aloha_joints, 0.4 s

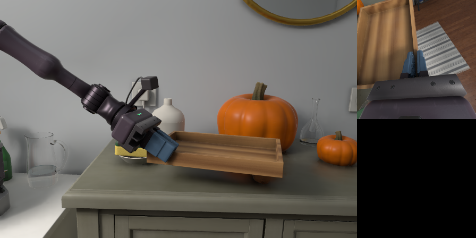R joints 51 49 50 99 44 -29 110, 565 -155 87, 83 -25 -50, -28 -96 1, 8. Camera 588 -704 264, -1 98 -20, 100 1 2
[0.884, 0.853, 0.870, 1.735, 0.760, -0.512, 1.922, 0.08]

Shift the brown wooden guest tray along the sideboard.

[0.853, 0.938, 0.849, 1.547, 0.814, -0.365, 1.763, 0.00]
